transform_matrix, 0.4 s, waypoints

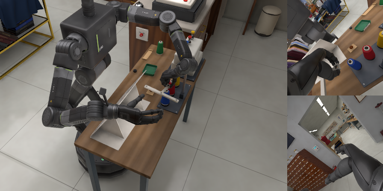R 503 -353 486, 46 88 -7, 89 -46 6, 96, tips 15 -12 123, 21 106 124, 4 106 125, -13 107 122, -28 104 102. L 443 67 214, 0 -7 -100, 99 -12 1, 17, tips 15 -29 124, 24 -60 126, 6 -62 125, -10 -38 59, -21 -39 53. Base. Camera 748 -1006 1240, -28 64 -71, 91 42 3
right matrix: -0.023 0.886 0.463 0.503 0.093 -0.459 0.883 -0.353 0.995 0.063 -0.072 0.486; gripper: 0.096; thumb: 0.015 -0.012 0.123; index: 0.021 0.106 0.124; middle: 0.004 0.106 0.125; ring: -0.013 0.107 0.122; little: -0.028 0.104 0.102
left matrix: 0.119 0.993 0.004 0.443 0.991 -0.118 -0.069 0.067 -0.068 0.012 -0.998 0.214; gripper: 0.017; thumb: 0.015 -0.029 0.124; index: 0.024 -0.060 0.126; middle: 0.006 -0.062 0.125; ring: -0.010 -0.038 0.059; little: -0.021 -0.039 0.053
base: 0.000 0.000 0.000

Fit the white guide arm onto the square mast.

right matrix: -0.024 0.886 0.463 0.503 0.093 -0.459 0.883 -0.353 0.995 0.064 -0.072 0.486
left matrix: 0.543 0.839 0.014 0.459 0.839 -0.542 -0.056 0.104 -0.040 0.042 -0.998 0.253; gripper: 0.002; thumb: 0.017 -0.050 0.117; index: 0.022 -0.050 0.123; middle: 0.005 -0.053 0.121; little: -0.020 -0.039 0.052
